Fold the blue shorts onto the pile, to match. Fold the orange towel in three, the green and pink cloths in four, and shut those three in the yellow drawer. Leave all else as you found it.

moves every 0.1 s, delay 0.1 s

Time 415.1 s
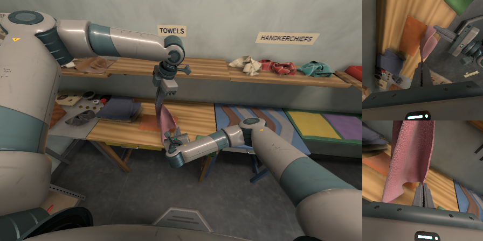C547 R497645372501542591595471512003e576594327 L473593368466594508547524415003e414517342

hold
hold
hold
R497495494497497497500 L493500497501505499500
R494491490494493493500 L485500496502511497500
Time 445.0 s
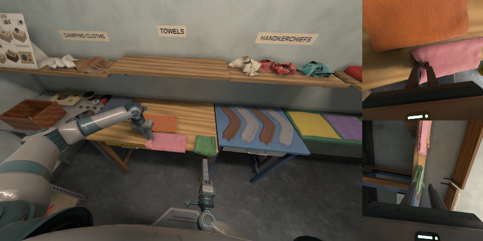C547 R535662326510510599501401510040e601646216 L452670369520598497597480487020e376593313

L503499499
hold
L501499499500500500490
L501499499500500500490
L501499499500500500494
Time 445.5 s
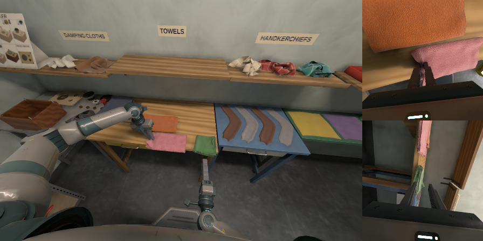C547 R535662326510510599501401510040e601646216 L452670369522597497597478487013e376594313

L501499499500500500494
L500499499500500500495
L500500499500500500495
L500500499500500500495
hold
L500499499
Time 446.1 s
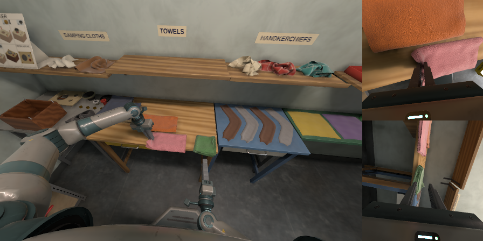C547 R535662326510510599501401510040e601646216 L453670369523597497596477487010e376594313

L502496499500500501500
L503492499500500502500
L506486499
L508482498500500502500
L510480498500500502500
L511480498500500503500e506491511
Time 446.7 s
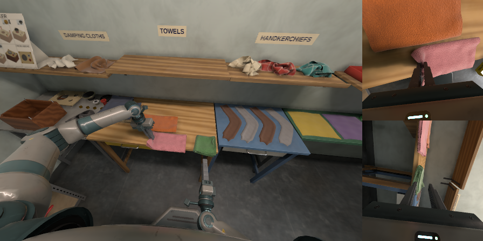C547 R535662326510510599501401510040e601646216 L454667369521598497597478487009e377593314

L512481498500500503500
L512481498500500504500
L513481497500500504500
L513481497
L509486498501500503500
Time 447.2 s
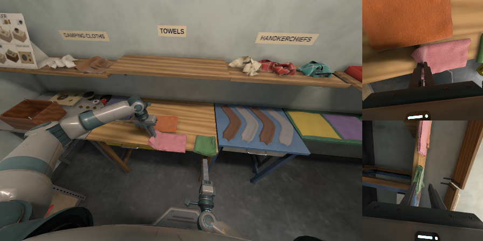C547 R535662326510510599501401510040e601646216 L458660368518598497598482487009e379590318

hold
L502496499
L501498499500500500500
hold
hold
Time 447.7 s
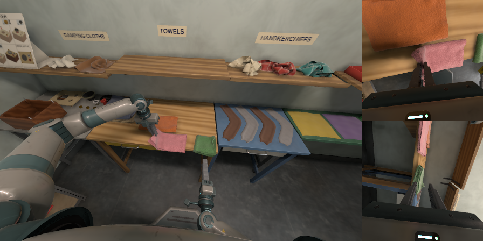C547 R535662326510510599501401510040e601646216 L460656368515599498598485487009e381589320

L508494498501500505500
L517489497501500509500
L525486496502500513500
L528487495502500514500
L530490495502500515500
